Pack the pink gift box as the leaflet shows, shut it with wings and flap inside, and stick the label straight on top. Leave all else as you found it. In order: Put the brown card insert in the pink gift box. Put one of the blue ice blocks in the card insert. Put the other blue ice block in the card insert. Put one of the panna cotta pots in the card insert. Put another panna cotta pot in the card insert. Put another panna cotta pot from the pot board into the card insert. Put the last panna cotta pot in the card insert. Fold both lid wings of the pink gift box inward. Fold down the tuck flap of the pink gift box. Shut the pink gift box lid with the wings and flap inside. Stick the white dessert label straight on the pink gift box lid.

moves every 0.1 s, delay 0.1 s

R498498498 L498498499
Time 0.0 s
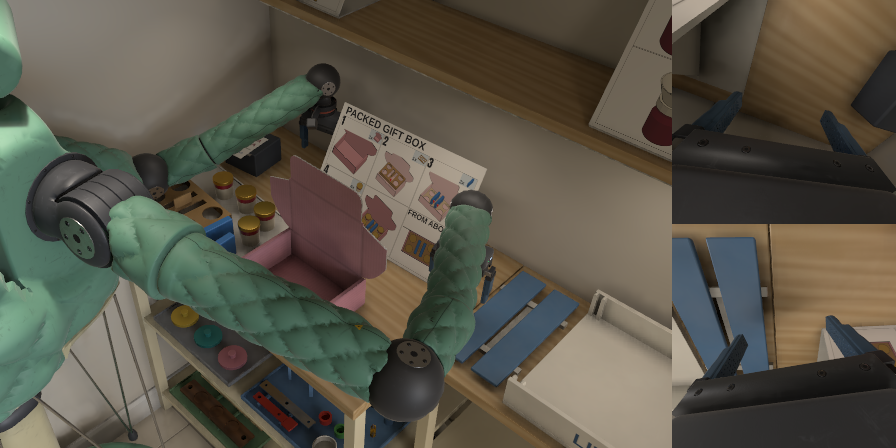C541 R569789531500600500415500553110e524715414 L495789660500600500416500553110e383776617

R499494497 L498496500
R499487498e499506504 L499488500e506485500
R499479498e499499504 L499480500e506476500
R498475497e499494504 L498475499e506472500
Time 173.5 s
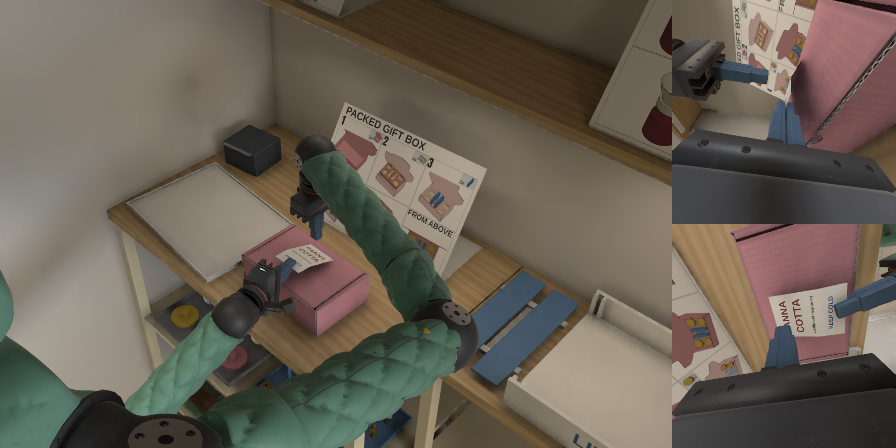C541 R492775558499600499429499430000e543727443 L479781544549512586491599491000e366815413

R500509499 L497507498e501500500
R499508499 L498503498e502500502
R499508499501500499500 Le502499504
R499509499
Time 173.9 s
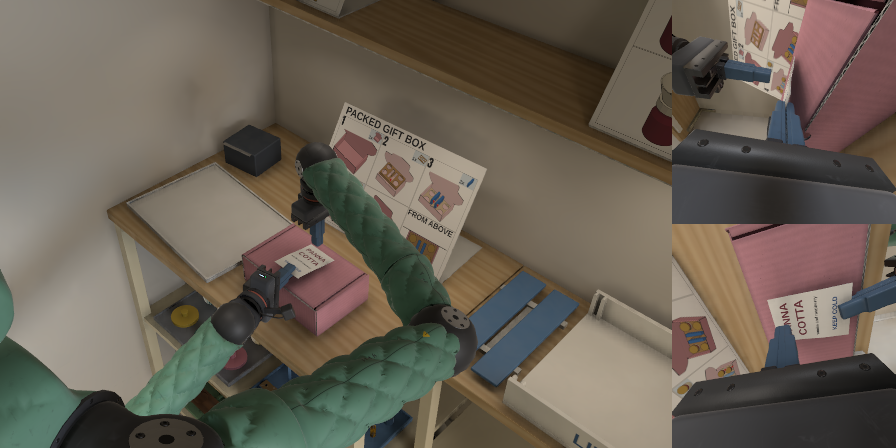C541 R493779558499600500429499430000e543729442 L479784543549512586491599491000e365816411

R499509499
R498510500
R499510500
R499508499
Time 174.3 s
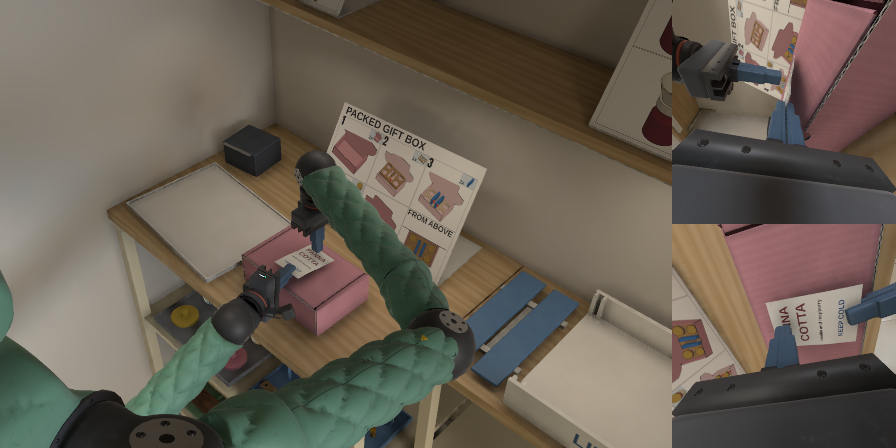C541 R493785558500600500429500430000e543731441 L479784543549512586491599491000e365816411

R499507499
R498506499
R498504499 L498498500500500499512
hold
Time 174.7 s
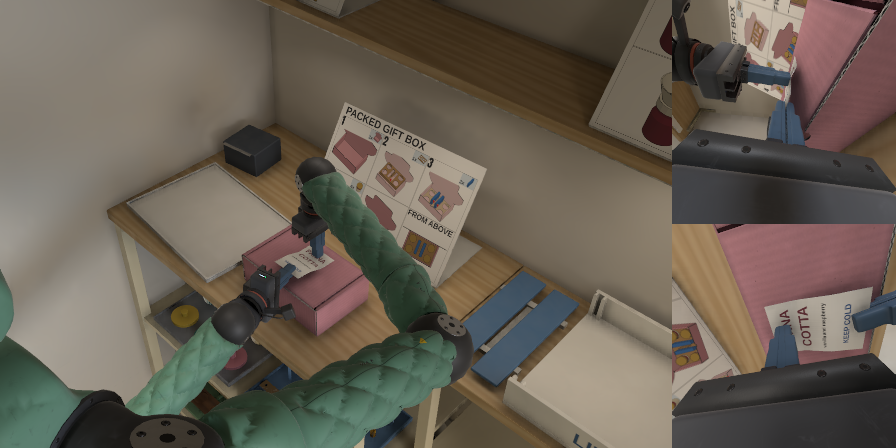C541 R493788558500600500429500430000e542733441 L479784543549512586491599491000e365816411

hold
hold
hold
hold
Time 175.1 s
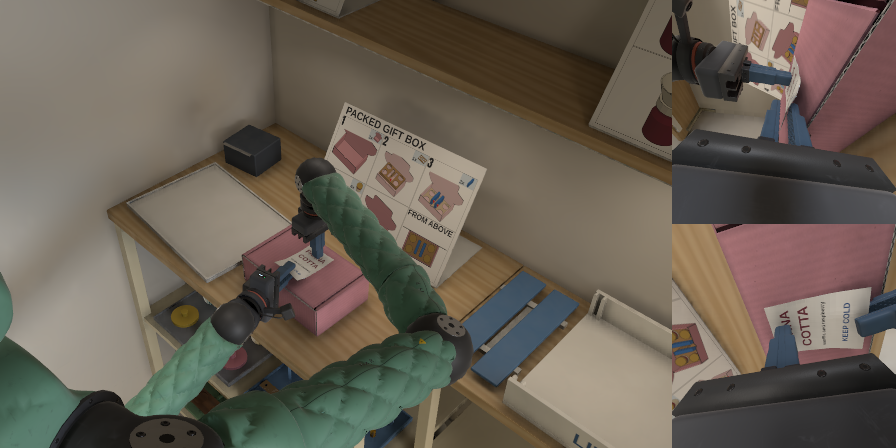C541 R493788558500600500429500430000e542733441 L479784543550512586492599491012e365816411

hold
hold
L491498491
L483496483501500501507
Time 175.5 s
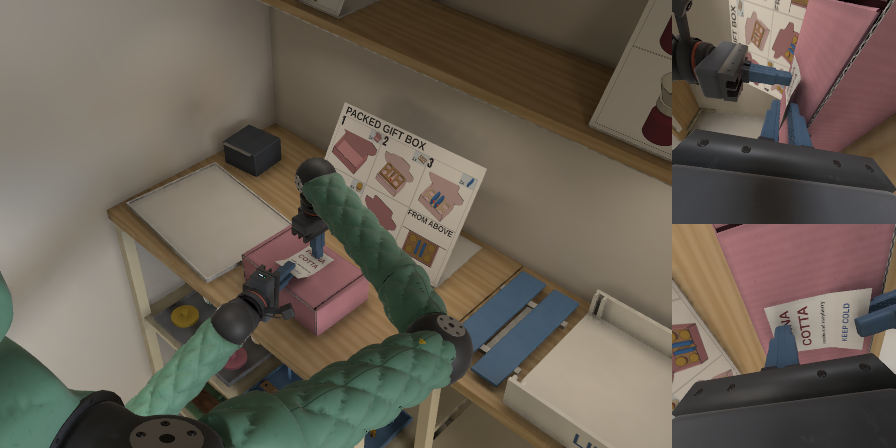C541 R493788558500600500429500430000e542733441 L478784543550512586492599491012e365816411

L477492477e480505490
L474488475500500500520e477504490
L472483473e477503489
R498499499 L471479472500500500508e477503488
